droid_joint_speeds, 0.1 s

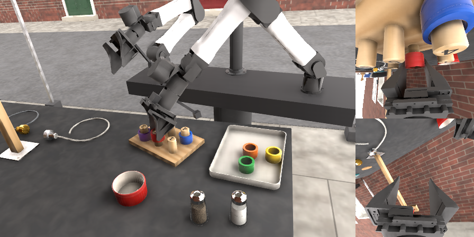R joints -19 -64 164 7 75 26, 314 -318 226, 96 -4 -29, 18 85 49, 75. L joints 52 44 92 0 102 12, 427 -121 57, 59 -42 -69, 58 82 0, 44. Camera 1015 316 544, -74 -44 -51, -46 88 -10

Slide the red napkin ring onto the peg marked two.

[0.00, 0.00, 0.00, 0.00, 0.00, 0.00, 0.00, 0.00, 0.13, 0.08, -0.23, 0.00, 0.00, 0.54]
